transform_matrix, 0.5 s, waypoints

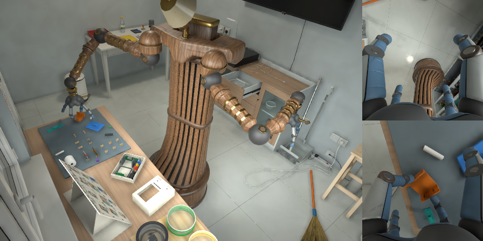R 453 -675 53, 0 0 -100, 93 38 0, 69, tips 0 -44 178, 128 0 171, 0 45 178, -128 0 171. L -153 713 211, 0 0 -100, 66 75 0, 195, tips 0 110 179, 110 0 179, 0 -110 179, -110 0 179. Base. Camera 1322 837 1279, -66 -42 -62, -58 82 6
right matrix: -0.377 0.926 0.003 0.453 0.926 0.377 0.001 -0.675 0.000 0.003 -1.000 0.053; gripper: 0.069; thumb: 0.000 -0.044 0.178; index: 0.128 0.000 0.171; middle: 0.000 0.045 0.178; ring: -0.128 0.000 0.171
left matrix: -0.751 0.660 0.001 -0.153 0.660 0.751 -0.004 0.713 -0.003 -0.002 -1.000 0.211; gripper: 0.195; thumb: 0.000 0.110 0.179; index: 0.110 0.000 0.179; middle: 0.000 -0.110 0.179; ring: -0.110 0.000 0.179
base: 0.000 0.000 0.000

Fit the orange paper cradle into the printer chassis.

right matrix: -0.377 0.926 0.002 0.454 0.926 0.377 0.002 -0.675 0.001 0.003 -1.000 0.069; gripper: 0.054; thumb: 0.000 -0.037 0.176; index: 0.118 0.000 0.176; middle: 0.000 0.034 0.175; ring: -0.120 0.000 0.175
left matrix: -0.751 0.660 0.000 -0.153 0.660 0.751 -0.004 0.713 -0.003 -0.003 -1.000 0.211
